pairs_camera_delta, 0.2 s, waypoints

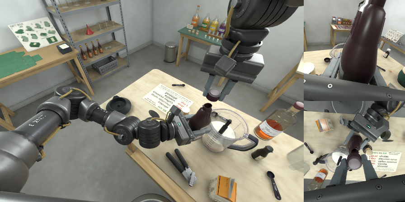R 174 -21 368, -1 67 75, -91 -32 27, 32. L 189 84 492, 94 -10 31, 28 73 -62, 52. Base. Head 5 49. Camera 693, 0 -66 -75

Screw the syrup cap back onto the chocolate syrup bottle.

R: position x=+0 y=+15 z=+14 rotation rx=+0.5 ry=+0.2 rz=-0.2 grip=-7 | L: position x=+0 y=+0 z=-1 grip=-5 | base forward=+0 left=+0 turn_left=+0.0
